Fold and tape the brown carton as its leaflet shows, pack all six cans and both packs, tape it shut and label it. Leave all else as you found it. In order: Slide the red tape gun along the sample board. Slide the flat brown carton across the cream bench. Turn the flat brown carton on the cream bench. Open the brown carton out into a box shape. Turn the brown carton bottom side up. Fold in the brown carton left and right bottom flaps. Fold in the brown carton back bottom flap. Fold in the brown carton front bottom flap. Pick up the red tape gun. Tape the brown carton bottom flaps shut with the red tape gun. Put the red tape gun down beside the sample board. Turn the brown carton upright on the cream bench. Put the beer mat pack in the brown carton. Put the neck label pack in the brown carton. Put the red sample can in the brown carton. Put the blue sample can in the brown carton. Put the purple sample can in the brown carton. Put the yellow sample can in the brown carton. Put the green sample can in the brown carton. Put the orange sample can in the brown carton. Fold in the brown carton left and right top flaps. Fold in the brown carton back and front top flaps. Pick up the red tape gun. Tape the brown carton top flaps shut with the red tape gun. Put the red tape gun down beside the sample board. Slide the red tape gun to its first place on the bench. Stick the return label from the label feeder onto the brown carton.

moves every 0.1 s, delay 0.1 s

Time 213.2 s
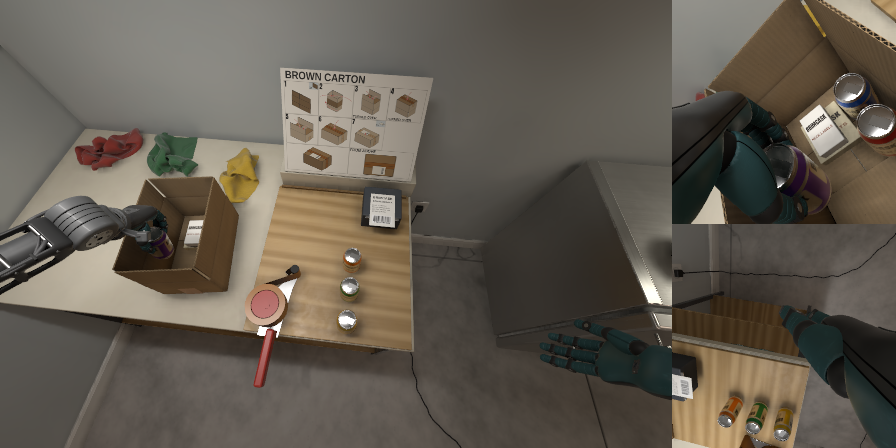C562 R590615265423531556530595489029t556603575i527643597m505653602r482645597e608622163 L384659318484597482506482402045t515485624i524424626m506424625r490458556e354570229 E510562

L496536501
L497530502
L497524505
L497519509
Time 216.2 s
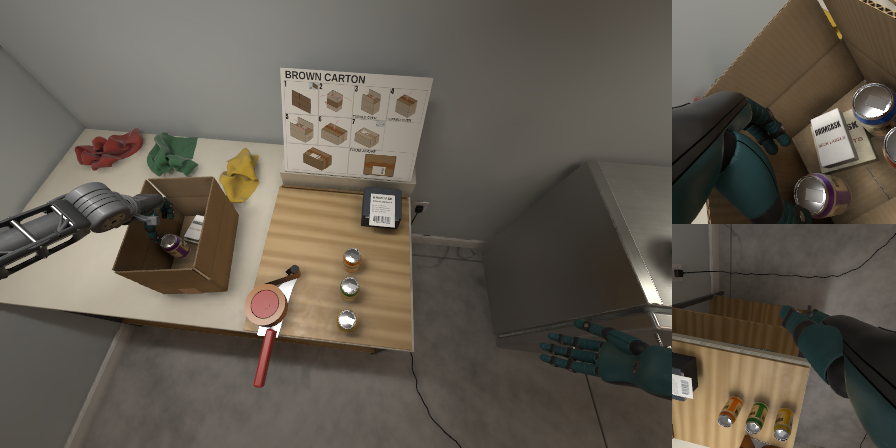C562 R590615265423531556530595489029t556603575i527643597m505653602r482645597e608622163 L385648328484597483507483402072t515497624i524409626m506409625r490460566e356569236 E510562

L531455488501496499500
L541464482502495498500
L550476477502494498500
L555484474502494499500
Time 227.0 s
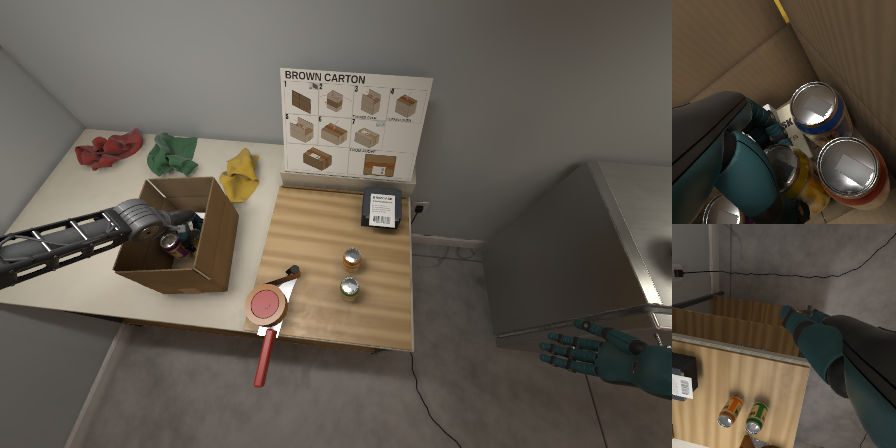C562 R590615265423531556530595489029t556603575i527643597m505653602r482645597e608622163 L395678330501597476505476403057t515491625i524417626m506421625r490457557e362573251 E510562

Lt500504500m500489501r500503507
Lt500501500i499499500m500490501r500502507
L500498500t500499500m500490501r500501505
L500492500r500500503
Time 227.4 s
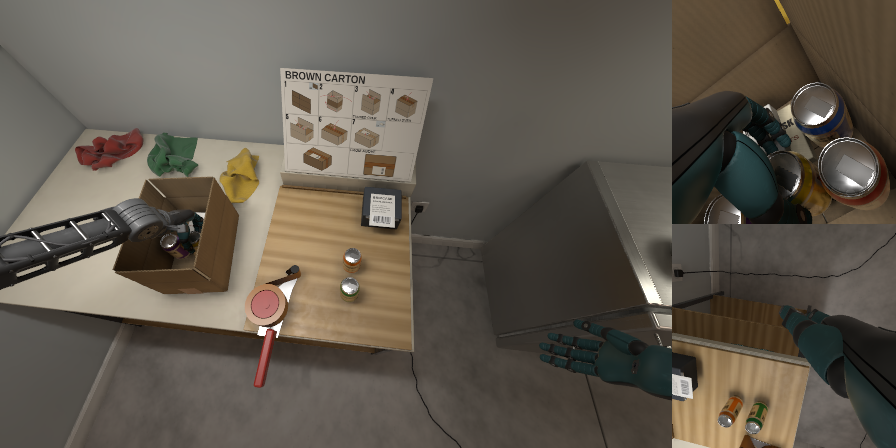C562 R590615265423531556530595489029t556603575i527643597m505653602r482645597e608622163 L395677330501597476505476403065t515493625i524415626m506412626r490460565e362572251 E510562

L499482499
L499470499m500502500
L500459500m500505500
L501451500t500499500
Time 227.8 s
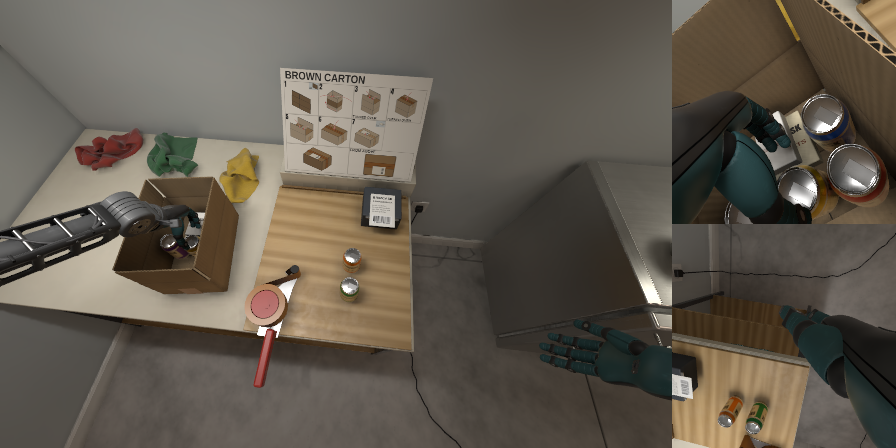C562 R590615265423531556530595489029t556603575i527643597m505653602r482645597e608622163 L394666330501597476505476403064t515493625i524415626m506411626r490460566e359570246 E510562

L503447498t500505500i500494500m500497500
L508446496500499500500
L518449494501497500500
L531458490502495501500
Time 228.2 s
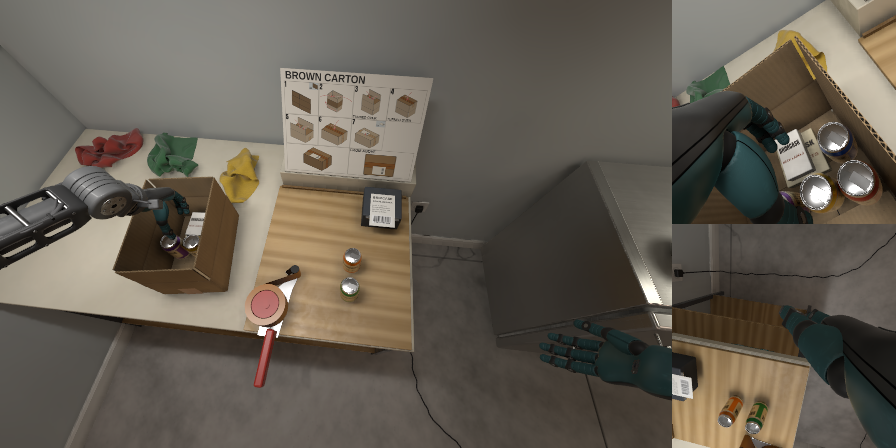C562 R590615265423531556530595489029t556603575i527643597m505653602r482645597e608622163 L398645328502597477507477403073t515497625i524409626m506409626r490460566e356568238 E510562

L543469486503494501500
L553481483503494501500
Re500500499 L559490482503494500500e509494522
L561497481502494501500e513493531
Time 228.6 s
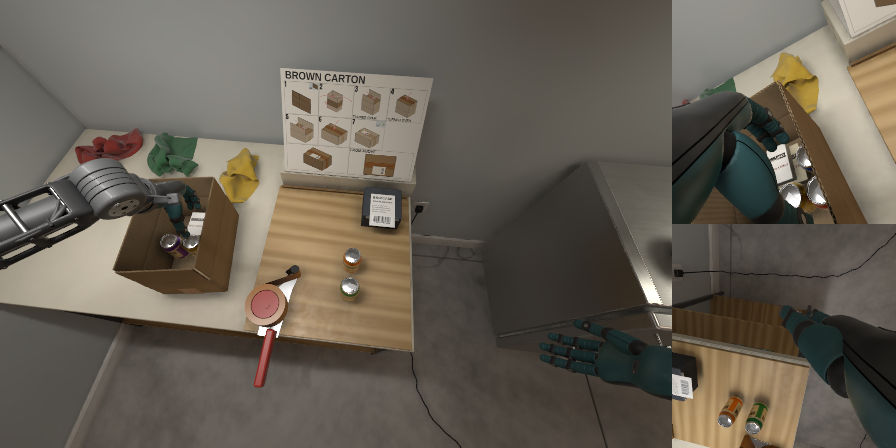C562 R590615265423531556530595489029t556603575i527643597m505653602r482645597e608622163 L421635321502598482517482403074t515498625i524409626m506408626r490460566e358566242 E510562

L561500481503493501500e517494537
L561505480503494501500e525496543
L561508480503494500500e530496546
L561510481503494500500
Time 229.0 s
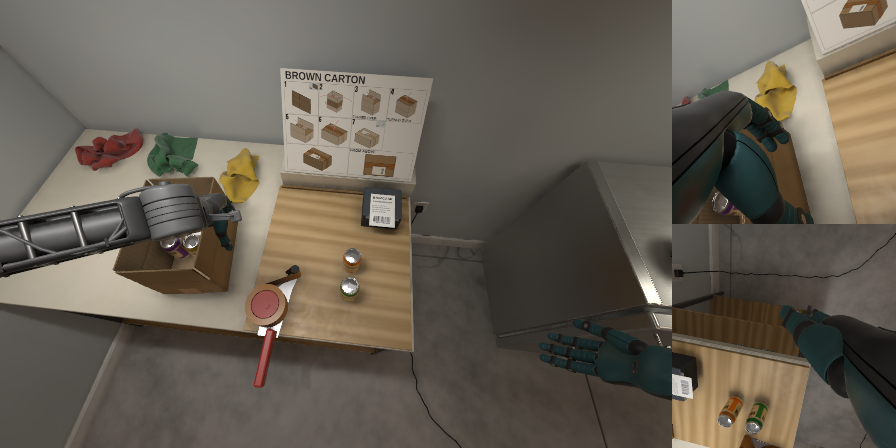C562 R590615265423531556530595489029t556603575i527643597m505653602r482645597e608622163 L443637315502599487524487404074t515498625i524409626m506408626r490460566e367564259 E510562

L561511481503494500500
L560512481503494501500e552505549
L560513480503494501500e558506547
Re499501500 L559514481503494501500e563511541
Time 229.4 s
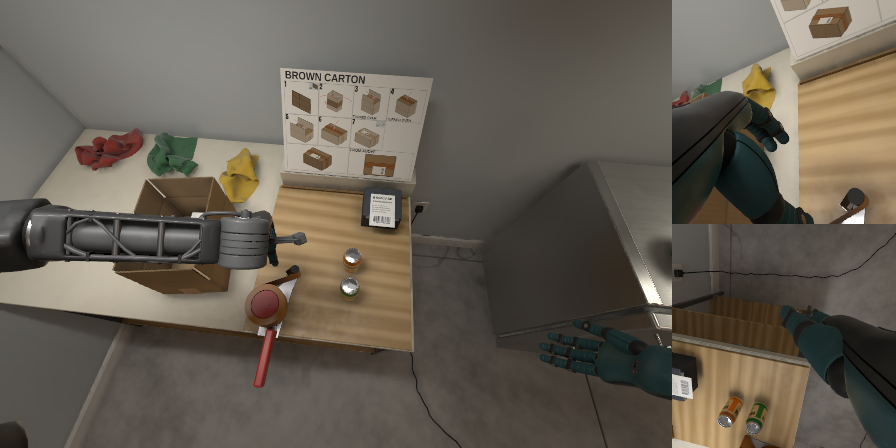C562 R590615265423531556530595489029t556603575i527643597m505653602r482645597e608622163 L467642307501600491533491406074t515498625i524409626m506408626r490460566e387566279 E510562

L559515481503494500500e566517533
L559518481503493500500e569519527
L558521481503493501500e570522520
L555524482503494501500e568525512
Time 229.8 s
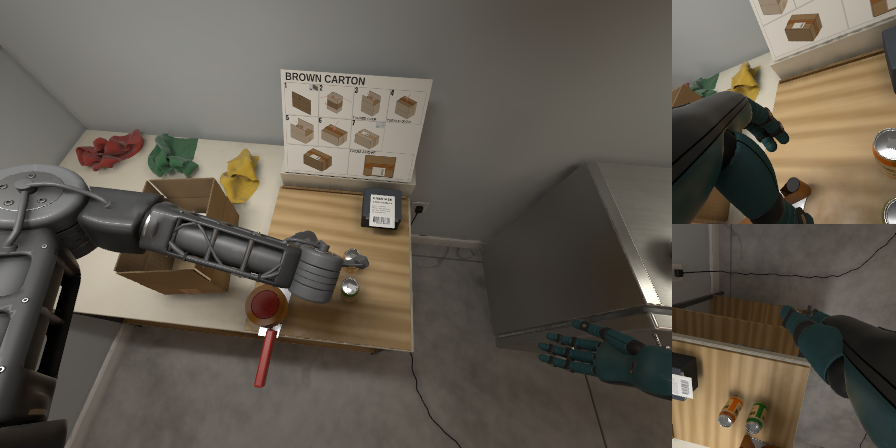C562 R590615265423531556530595489029t556603575i527643597m505653602r482645597e607622162 L491649300501600496542496409074t515498625i524409626m506408626r490460566e415574291 E510562

L549525483503494501500e562526504
L538527487503495500500e549524499
L526523491503496500500
L512513496
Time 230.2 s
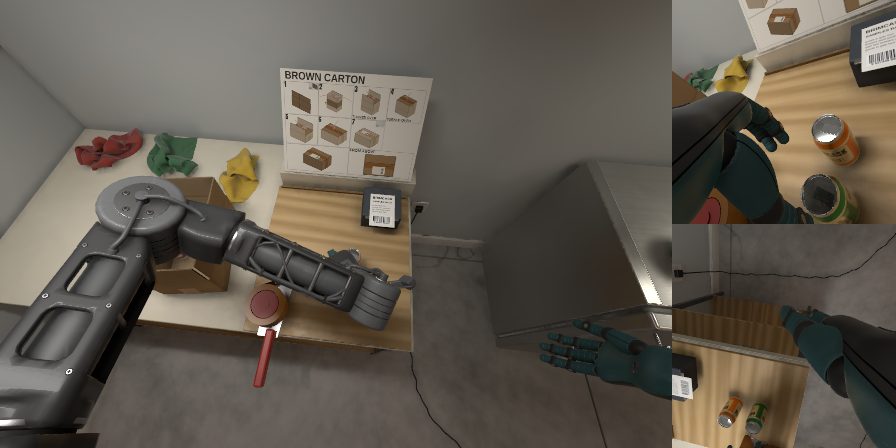C562 R590615265423531556530595489029t556603575i527643597m505653602r482645597e608622163 L507659295500600500548500412074t515498625i524409626m506408626r490460566e436583292 E510562

hold
hold
hold
hold
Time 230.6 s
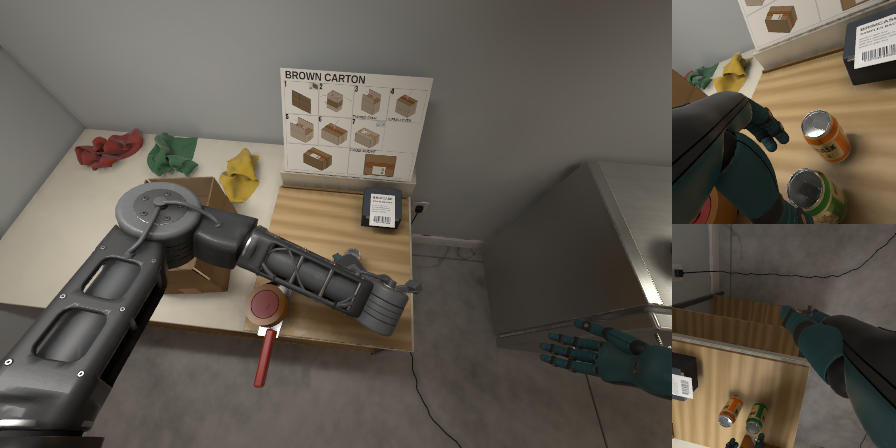C562 R590615265423531556530595489029t556603575i527643597m505653602r482645597e608622163 L508660295500600500549500413074t515498625i524409626m506408626r490460566e437584291 E510562

L500506499
L500512499
L500518498
L500519498
L500520498
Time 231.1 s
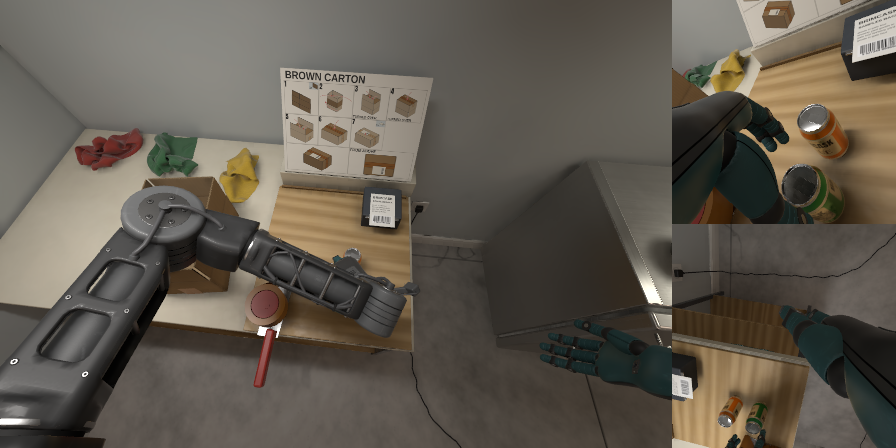C562 R590615265423531556530595489029t556603575i527643597m505653602r482645597e608622163 L508665294500600500549500413074t515498625i524409626m506408626r490460566e438587291 E510562

L500519499e505508497
L500518500e504505498
L500516500
L499513500
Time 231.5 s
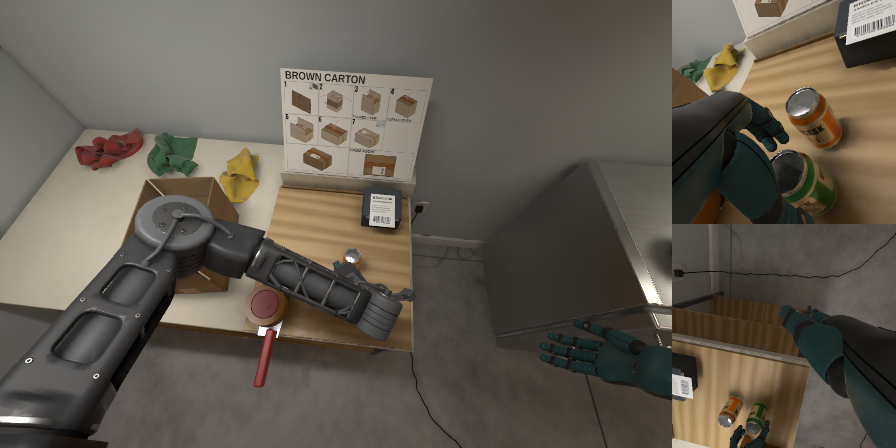C562 R590615265423531556530595489029t556603575i527643597m505653602r482645597e608622163 L508674294500600500549500413074t515498625i524409626m506408626r490460566e439590289 E510562

L500510500
L500506500
hold
L500500500
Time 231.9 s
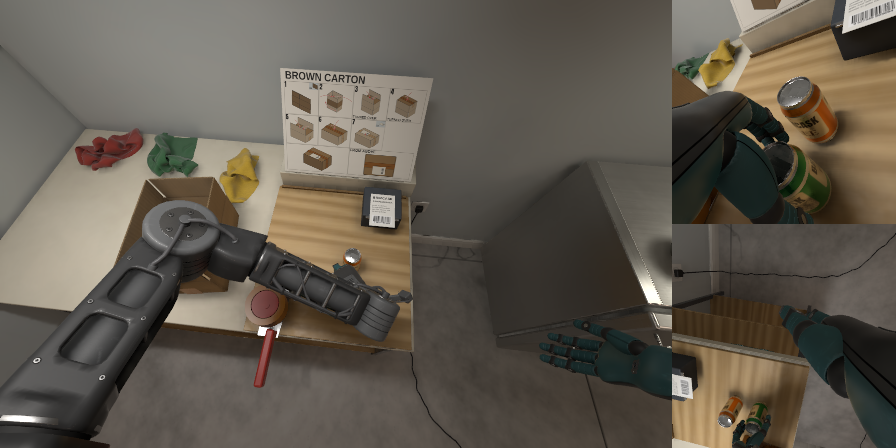C562 R590615265423531556530595489029t556603575i527643597m505653602r482645597e608622163 L508677294500600500549500413074t515498625i524409626m506408626r490460566e440592289 E510562

Lt500495500i500505500m500506500
Lt500489500i500511500m500512500
Lt500489500i500511500
Lt500490500i500511500m500512500
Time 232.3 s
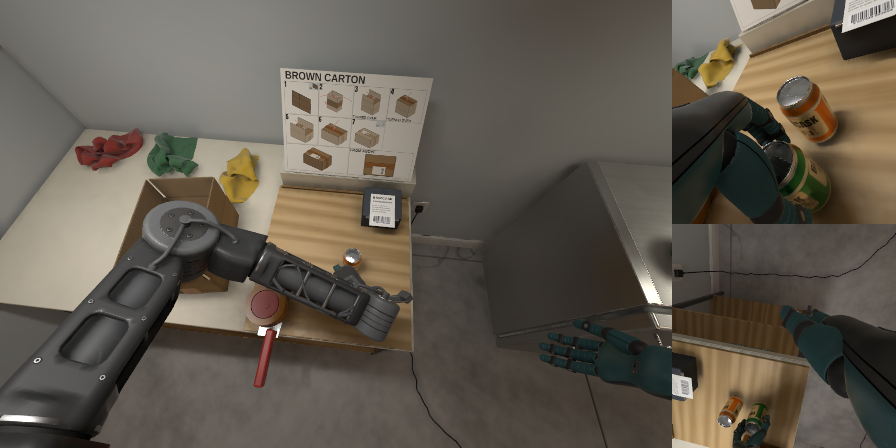C562 R590615265423531556530595489029t556603575i527643597m505653602r482645597e608622163 L508677294500600500549500413053t515488625i524419626m506419626r490460566e440592289 E510562

Lt500490500i500505500m500506500
Lt500497500i500505500m500501500
Lt500495499i500503499m500504498
Lt501487498i499507499m500508497r500500497
Lt502479496i499510498m500512497
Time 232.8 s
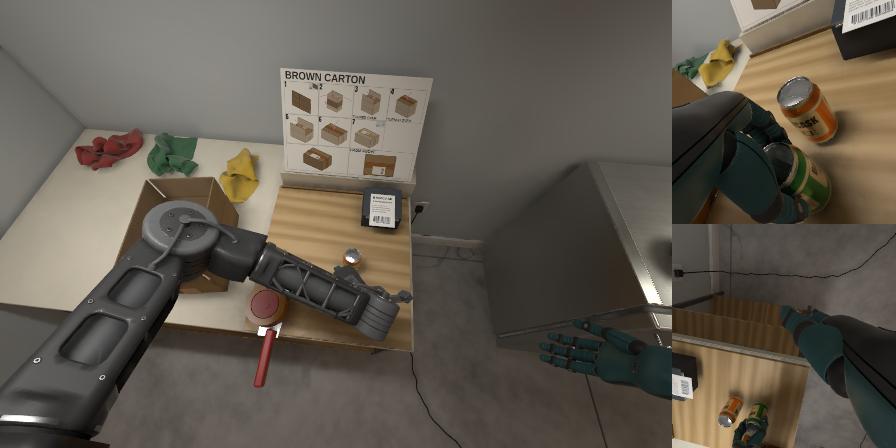C562 R590615265423531556530595489029t556603575i527643597m505653602r482645597e608622163 L508677294500600500549500413048t515486625i524422625m506422625r490460565e440592289 E510562

Lm500510497r500500497
Lt501478495i499512498m500512497r500500497
Lt501478496
Lr500500497
Lr500499497
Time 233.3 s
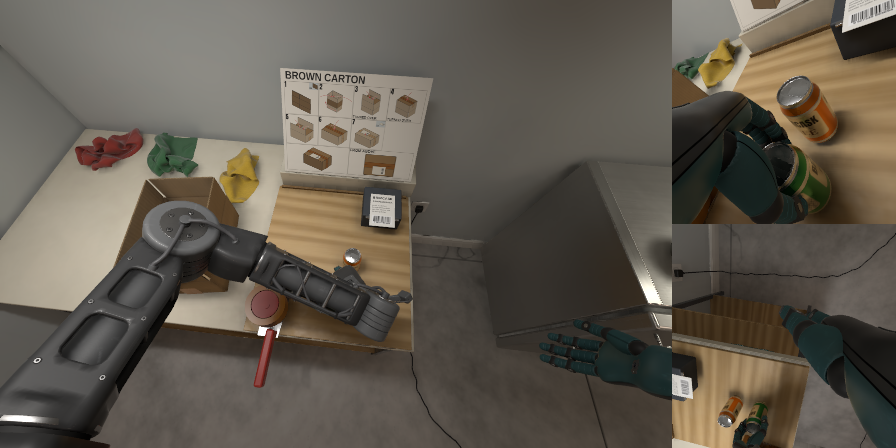C562 R590615265423531556530595489029t556603575i527643597m505653602r482645597e608622163 L508677294500600500549500413046t515484624i524423625m506423625r490459561e440592289 E510562

hold
L497492501
L491477502r500499498
L481462505499501500500e475476508
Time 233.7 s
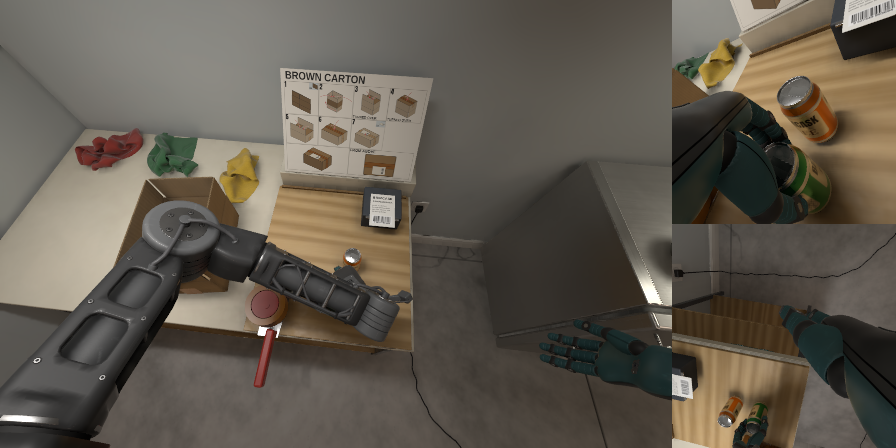C562 R590615265423531556530595489029t556603575i527643597m505653602r482645597e608622163 L507673294500600500549500413046t515485624i524423625m506424625r490458558e437590290 E510562

L470453507499502500500e463468508
L460452509499504500500e451464505
L452455510498506500500e439463499
L447460511497507500500e432465491
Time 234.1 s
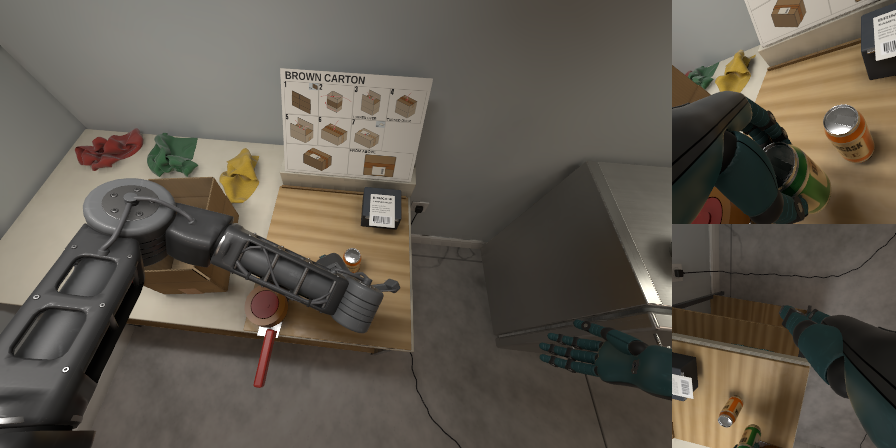C562 R590615265423531556530595489029t556603575i527643597m505653602r482645597e607622163 L492654297501600499544498410046t515485624i524423625m506424625r490458556e418576291 E510562

L444463512497508500500e428469481
L443467512497508499500e426472472
Re500497499 L442469512497509499500e426475461
L440471512497509500500e429482451
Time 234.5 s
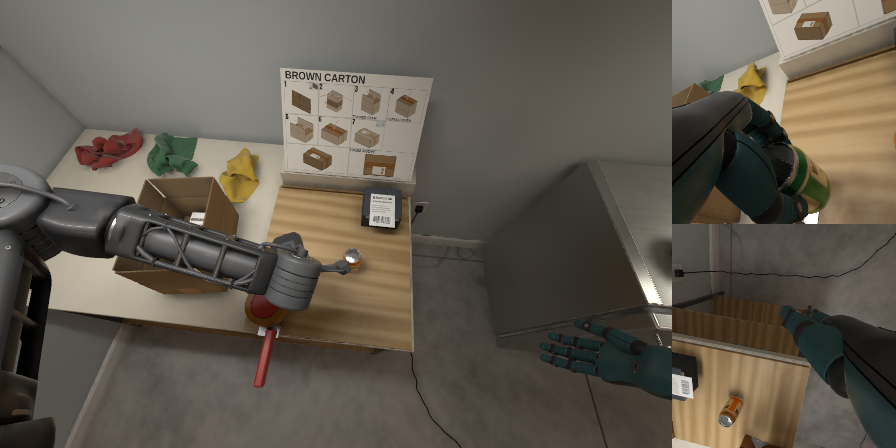C562 R590615265423531556530595489029t556603575i527643597m505653602r482645597e607622162 L469641301502600494533494406046t515485624i524423625m506424625r490458556e389565280 E510562

L440471513497509500500e433489442
L439473513497509499500e439495434
L438476513497509499500
L437478512497508500500
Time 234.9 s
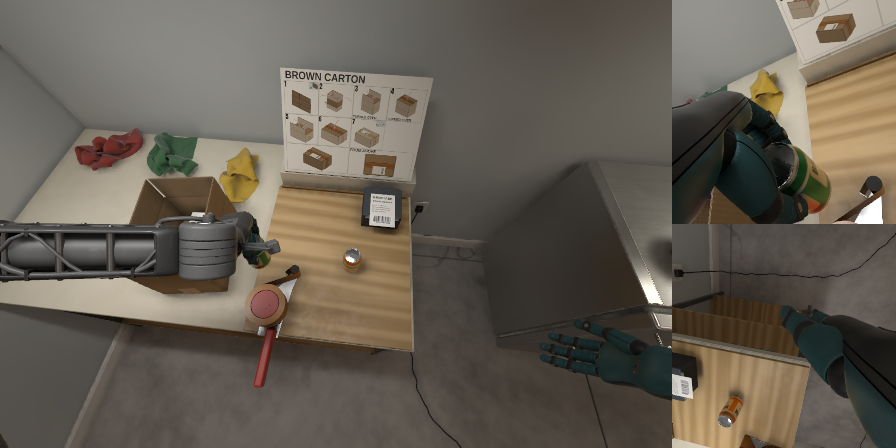C562 R590615265423531556530595489029t556603575i527643597m505653602r482645597e608622162 L447631305502600491522490403046t515485624i524423625m506424625r490458556e364562254 E510562

L436481513497508500500
L435484513498507500500
L435487513498506500500
L439493511498505500500
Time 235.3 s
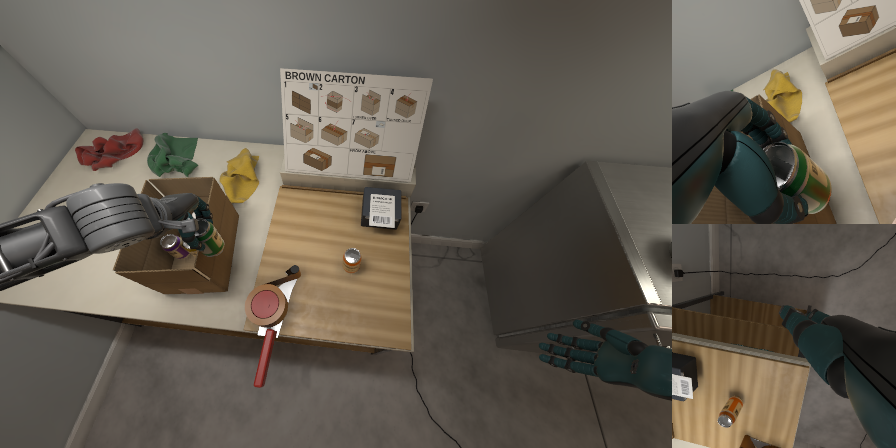C562 R590615265423531556530595489029t556603575i527643597m505653602r482645597e608622162 L418623311501599486510486402046t515485624i524423625m506424625r490458556e354568229 E510562

L446502509498504500500e495512467
L459516504498502500500
L477530498497501500500
L491541493495500500500
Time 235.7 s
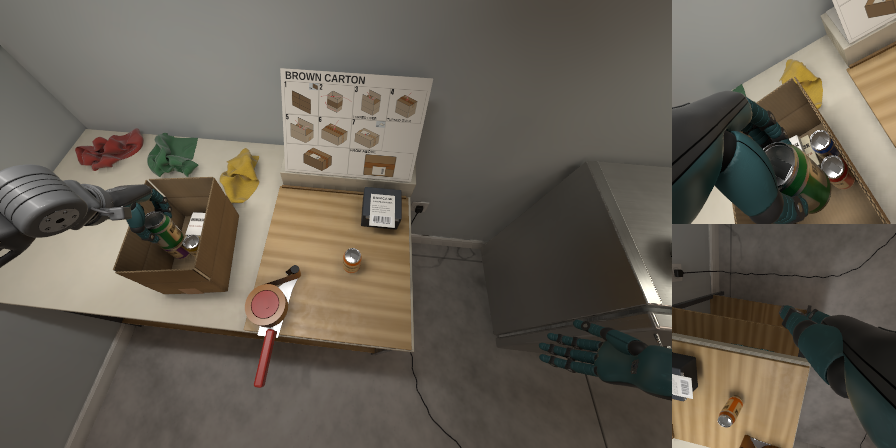C562 R590615265423531556530595489029t556603575i527643597m505653602r482645597e608622162 L401626313502599484507484402046t515485624i524423625m506424625r490458556e352571220 E510562

L499547492495500500500
L503549493495500500500
L504550494
L503548496499500500500
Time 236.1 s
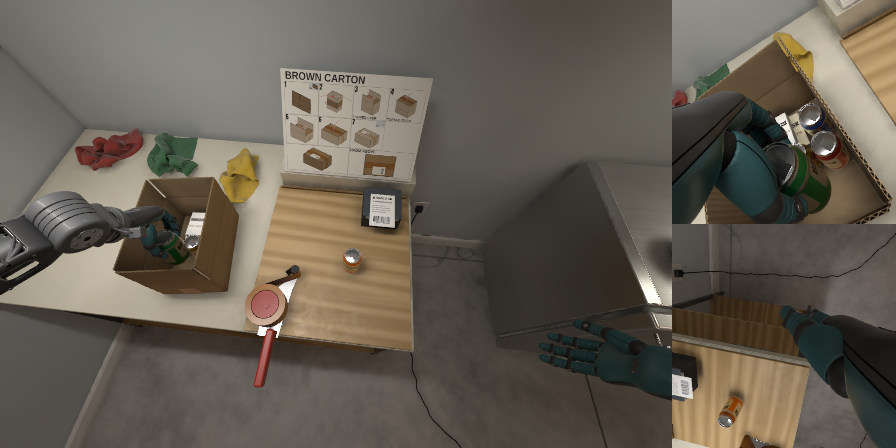C562 R590615265423531556530595489029t556603575i527643597m505653602r482645597e608622162 L401648309501597476506476403046t515485624i524423625m506424625r490458556e353570224 E510562

L502545497
L501540498
L501535498500500500500
L501529497
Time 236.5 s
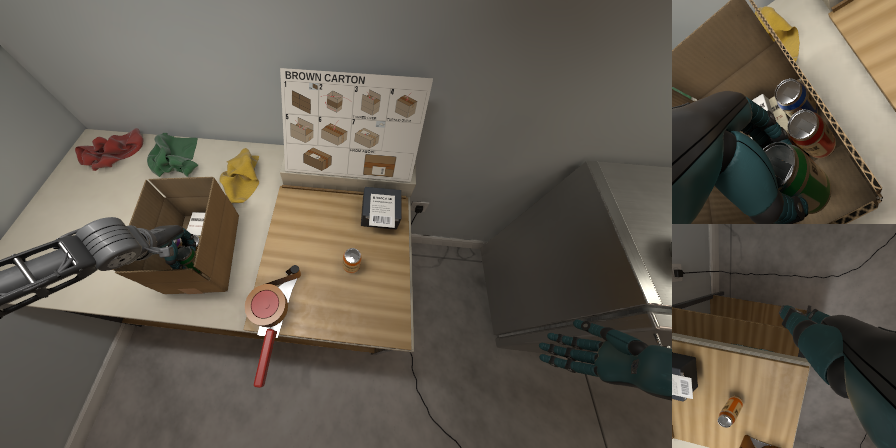C562 R590615265423531556530595489029t556603575i527643597m505653602r482645597e608622162 L402665308502597476506476403046t515485624i524423625m506424625r490458556e354570231 E510562

L500523497
L500518498
L500515499
L501512500
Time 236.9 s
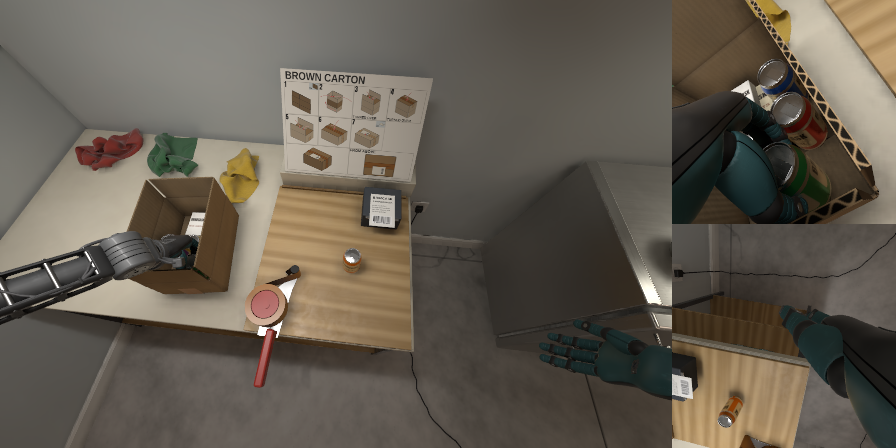C562 R590615265423531556530595489029t556603575i527643597m505653602r482645597e608622162 L402674307502597476506476403046t515485624i524423625m506424625r490458556e355571235 E510562

L500510500
L499507500
hold
hold
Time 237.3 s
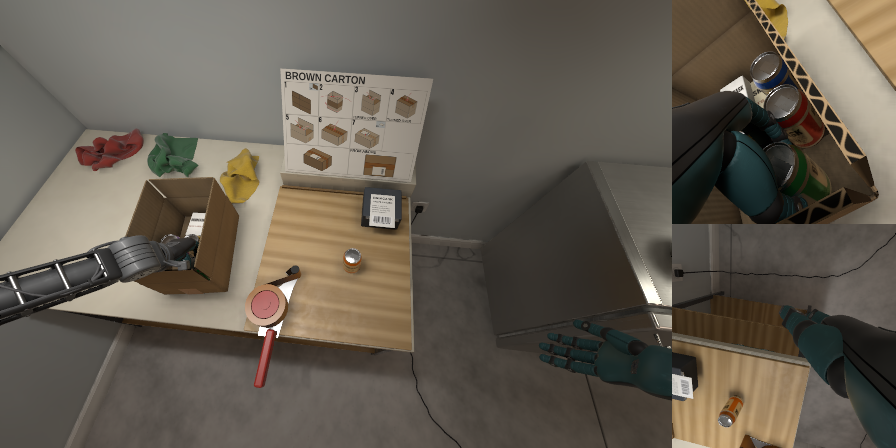C562 R590615265423531556530595489029t556603575i527643597m505653602r482645597e608622162 L402677307502597476506476403046t515485624i524423625m506424625r490458556e356571237 E510562

L500500500
hold
Lt500489498i499506499m500506499
Lt501500500i500501500m500501500
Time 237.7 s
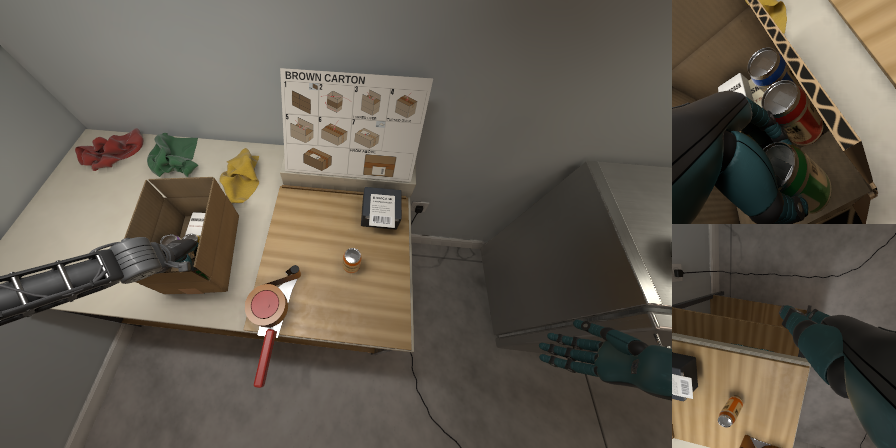C562 R590615265423531556530595489029t556603575i527643597m505653602r482645597e608622162 L402677307502597476506476403047t515485624i524423625m506423625r490458556e356571237 E510562

Lt500502500i500498500m500498500
Lt500504500i500496500m500496500
Lt500506500i500492500m500491500r500501502
Li500491500m500492500r500501505
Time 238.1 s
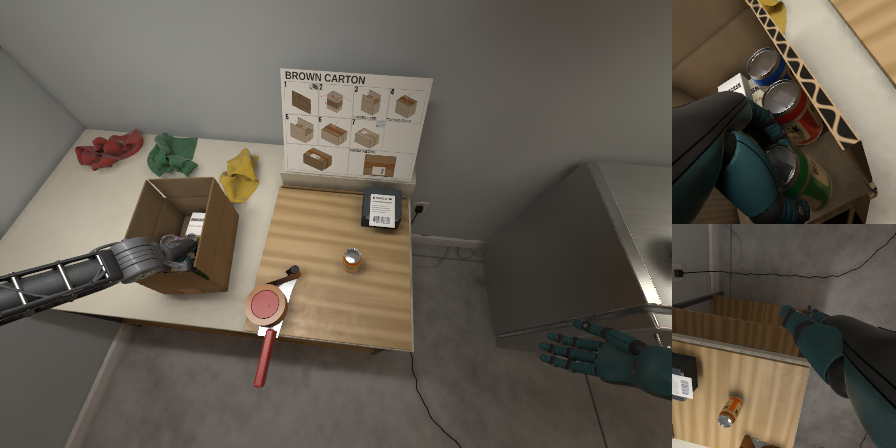C562 R590615265423531556530595489029t556603575i527643597m505653602r482645597e608622162 L402677307502597476506476403055t515490624i524419625m506419625r490458557e356571237 E510562

Lt500503500i500492500m500495500r500502506
Li500495500m500499500r500501506
L500496500t499502500r500501505
L500487500
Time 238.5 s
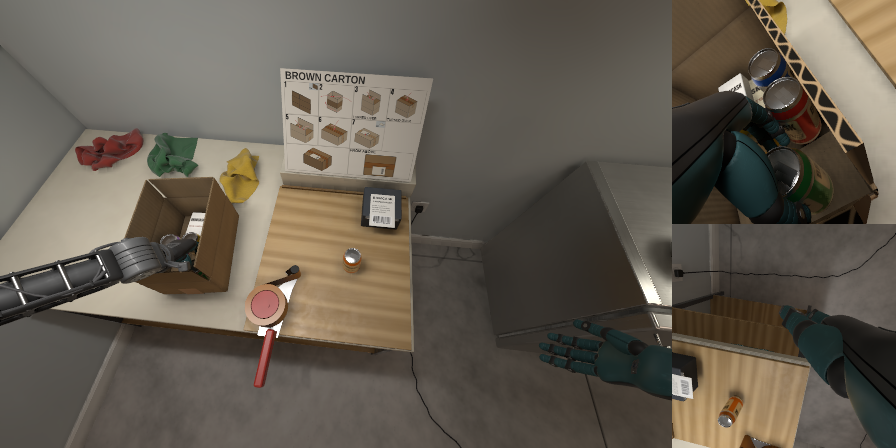C562 R590615265423531556530595489029t556603575i527643597m505653602r482645597e608622162 L402676307502597476506476403063t515491625i524411625m507415625r490460565e356571237 E510562

L500476501i500501500r500500502
L499466502i500503500
L498457505
L497450507i500502500
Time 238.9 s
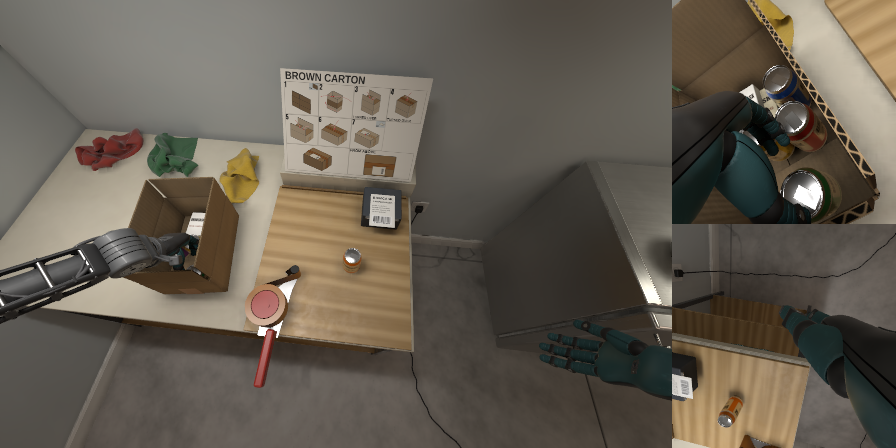C562 R590615265423531556530595489029t556603575i527643597m505653602r482645597e608622162 L401661308502597476506476403063t515493625i524414625m507415625r490460566e354570230 E510562

L501446508t500505500i500495500m500494500
L510446507501499500500
L524453506502497500500
L539464504503496501500
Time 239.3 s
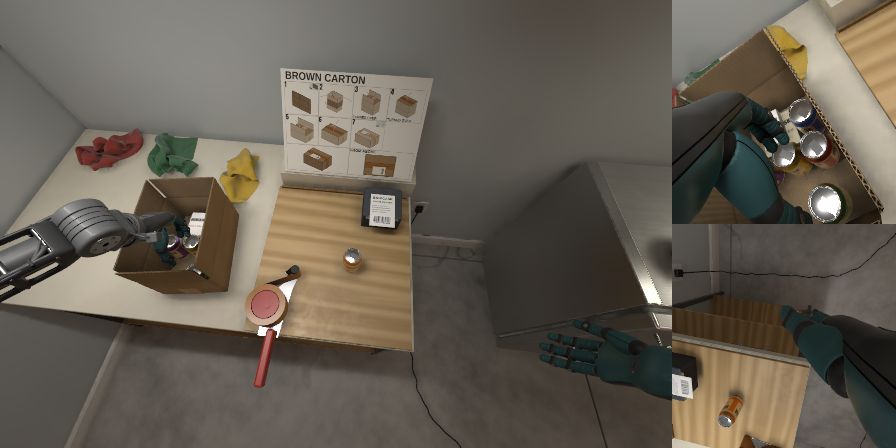C562 R590615265423531556530595489029t556603575i527643597m505653602r482645597e608622162 L405643311502598478508478403073t514497625i524409625m507409625r490460566e353569226 E510562

L553477503503496501500
L561488503503496501500
L564496502503496501500
L565502501504496500500e525496558
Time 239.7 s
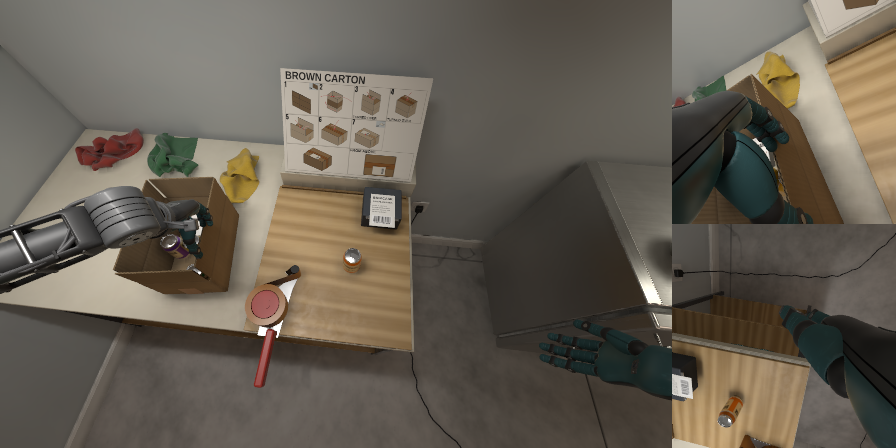C562 R590615265423531556530595489029t556603575i527643597m505653602r482645597e608622162 L432636312501599483515483403074t515498625i524409625m507409625r490460566e358567243 E510562

L566506501504496500500e534496560
L565508502504496500500e540496560
L565510502503496501500
L564511501503496501500
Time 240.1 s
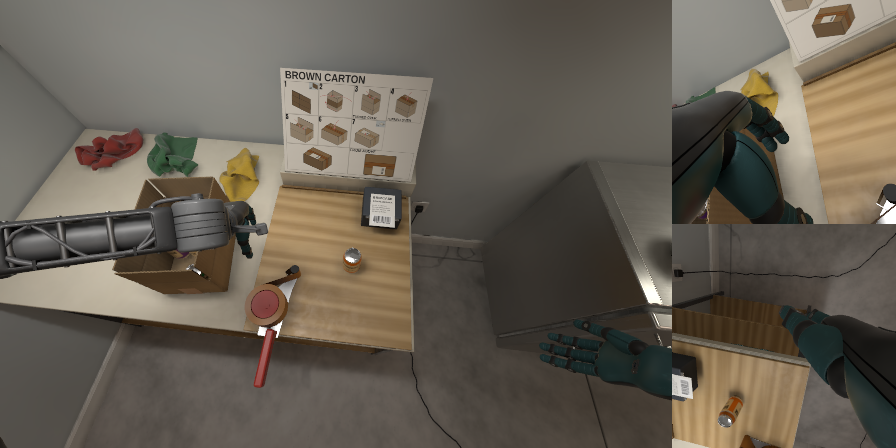C562 R590615265423531556530595489029t556603575i527643597m505653602r482645597e608622163 L455639313501599488520488403074t515498625i524409625m507409625r490460566e374566268 E510562

L564513501503496500500
L564514502504497500500e561510541
L563517502504497501500e564513535
L563518502504496501500e566515528
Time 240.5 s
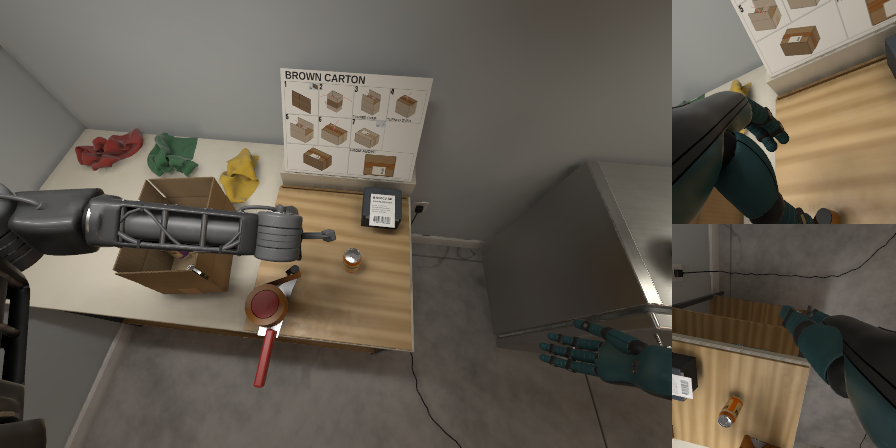C562 R590615265423531556530595489029t556603575i527643597m505653602r482645597e608622162 L481645315501600493525493403074t515498625i524409625m507409625r490460566e399570286 E510562

L561521501504496500500e567517521
L558524501504496500500
L549528500504496501500
L539527500504497500500
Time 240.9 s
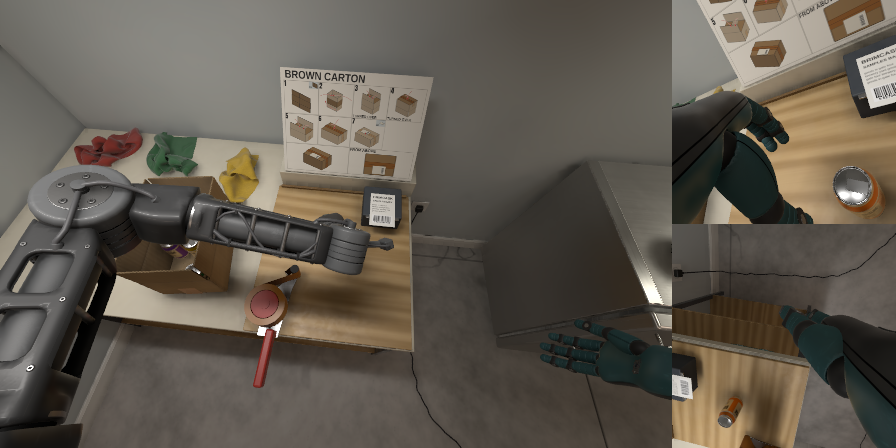C562 R590614265423531556530595489029t556603575i527643597m505653602r482645597e608622163 L504654315500600497531498405074t515498625i524409625m507409625r490460566e425578292 E510562

L525521500503498500500
L511511500
hold
hold
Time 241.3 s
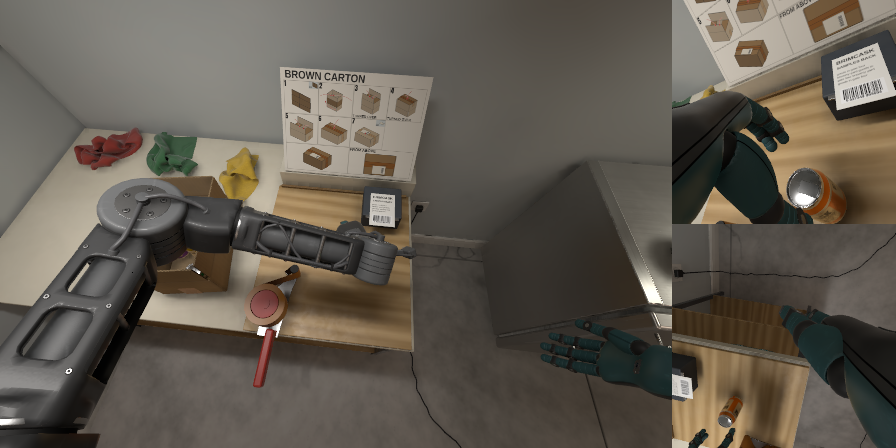C562 R590614265423531556530595489029t556603575i527643597m505653602r482645597e608622163 L511660316500600500533500406074t515498625i524409625m507409625r490460566e433582292 E510562

hold
L500506500
L499512499e503503499
L499518498
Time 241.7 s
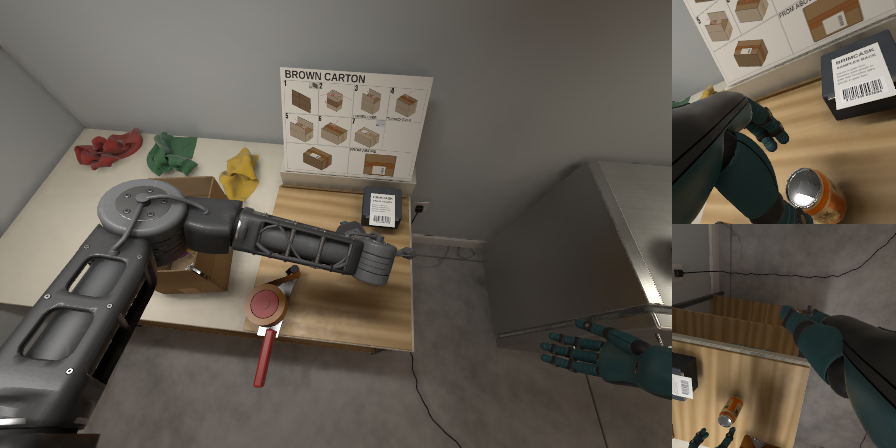C562 R590614265423531556530595489029t556603575i527643597m505653602r482645597e608622163 L510663315500600500533500406074t515498625i524409625m507409625r490460566e433583292 E510562

L500520498
L500521499
L500519499
L499517499
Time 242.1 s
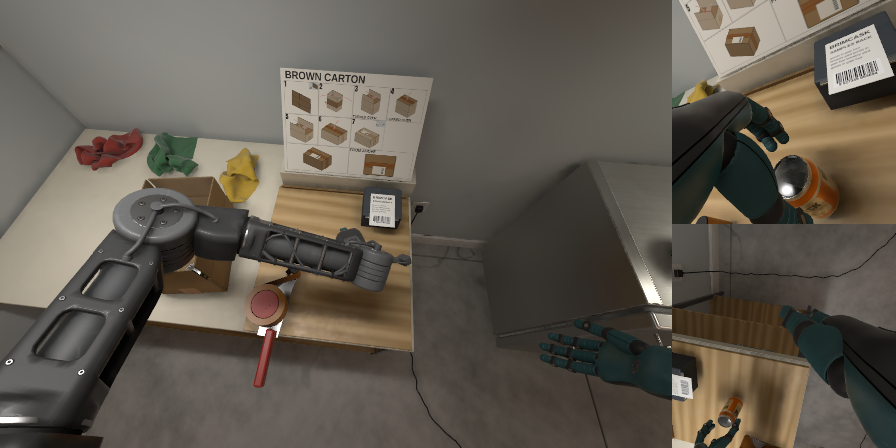C562 R590615265423531556530595489029t556603575i527643597m505653602r482645597e608622163 L510671315500600500533500406074t515498625i524409625m507409625r490460566e434588291 E510562

L500515500
L500513500
L500511500e504502499
Le504499500
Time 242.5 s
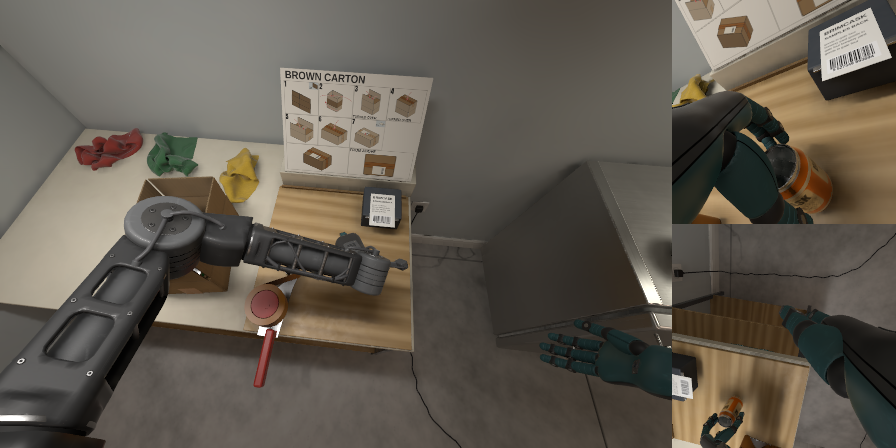C562 R590615265423531556530595489029t556603575i527643597m505653602r482645597e608622163 L510676315500600500533500406074t515498625i524409625m507409625r490460566e435590290 E510562

hold
hold
L500500500t500495500i500506500m500506500
Lt500489500i500512500m500512500
Lt500489500i500512500m500512500
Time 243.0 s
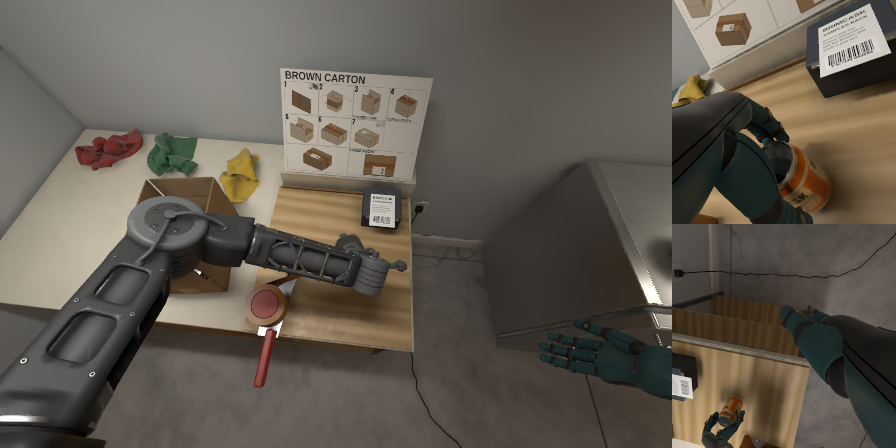C562 R590615265423531556530595489029t556603575i527643597m505653602r482645597e608622162 L510677315500600500533500406058t515491625i524417625m507417625r490460566e436590290 E510562

Lt500490500i500512500m500512500
Lt500490500i500505500m500505500
Lt500497500i500501500m500498500
Lt501494499i500502499m500503499r500500499
